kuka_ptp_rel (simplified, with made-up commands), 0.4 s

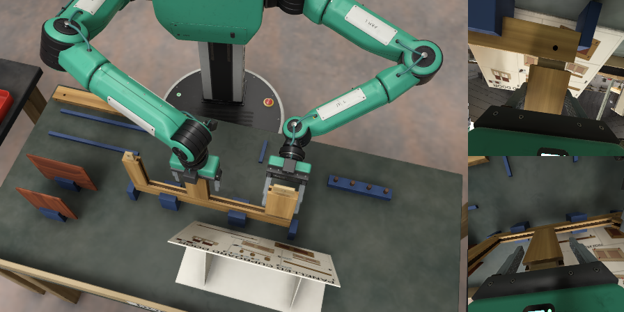R joints 110 7 -110 75 -66 79 -109, 636 37 189, 0 0 -100, 16 99 0, 95. L joints 84 60 -106 120 -16 -53 105, 667 255 157, 98 -15 -15, 15 99 0, 73. Torso joints 508. Base. Camera 1111 188 1244, -47 -6 -88, -11 99 -1

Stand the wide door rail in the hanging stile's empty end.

R: PTP_REL {A1 -0.64, A2 -0.16, A3 -0.22, A4 -0.29, A5 -0.33, A6 -0.36, A7 -0.11}
L: PTP_REL {A1 -2.45, A2 -0.66, A3 0.12, A4 -1.54, A5 -1.44, A6 0.47, A7 0.95}
L: GRIP(63.3)
